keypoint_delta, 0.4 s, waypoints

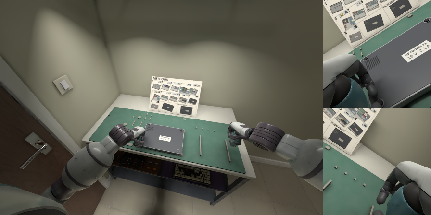R 394 580 388, 2 100 6, 22 -7 97, 4, tips 24 41 133, 26 76 135, 9 54 93. L -136 680 433, 3 100 -2, -22 -2 -97, 4, tips 24 -41 133, 26 -76 135, 9 -55 88. Base. Head 13 41. Camera 722, 0 65 76, 100 0 0

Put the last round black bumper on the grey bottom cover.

R501500501498500494499500503t500499500i500499500m500500499 L500486499501500506499500498t500500500i500501500m500500505 B500501500 E500500
